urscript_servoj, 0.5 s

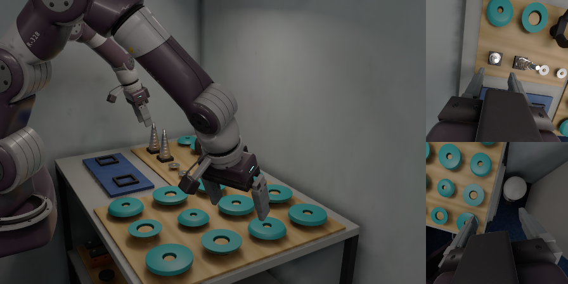R joints 38 14 17 105 36 38 -91, 431 -375 202, 37 17 -91, 42 -91 0, 94. L joints 29 43 10 76 15 37 -40, 559 426 137, 31 0 -95, 0 -100 1, 54. Torso joints 700. Base. Camera 24 -967 579, 48 81 -33, 86 -51 1
servoj([0.6646, 0.2471, 0.2895, 1.8346, 0.6345, 0.6647, -1.5827]) # right
rq_move(0) # right
servoj([0.5087, 0.7435, 0.1717, 1.3179, 0.2638, 0.6466, -0.6942]) # left
rq_move(110) # left
set_torso([0.700])
set_base([0.000, 0.000, 0.0000])

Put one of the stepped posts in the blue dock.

servoj([0.6641, 0.2368, 0.2842, 1.8311, 0.6205, 0.6799, -1.5641]) # right
servoj([0.5085, 0.7323, 0.1671, 1.3184, 0.2592, 0.6611, -0.6878]) # left
set_torso([0.668])
set_base([0.000, 0.000, -0.0006])
